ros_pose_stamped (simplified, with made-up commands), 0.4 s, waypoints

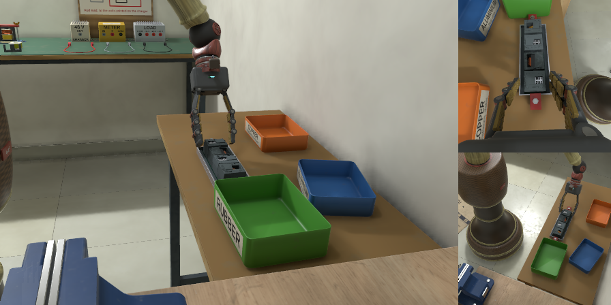R 699 9 50, 7 -55 -83, -99 -13 0, 70. Camera 580 -1002 451, 14 91 -40, 99 -13 4
pose: {position: {x: 0.6987, y: 0.0091, z: 0.0503}, orientation: {x: 0.719, y: -0.632, z: 0.214, w: 0.191}}
gripper: {position: 0.0702}

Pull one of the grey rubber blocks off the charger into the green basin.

pose: {position: {x: 0.6980, y: 0.0097, z: 0.0496}, orientation: {x: 0.720, y: -0.633, z: 0.212, w: 0.190}}
gripper: {position: 0.0301}
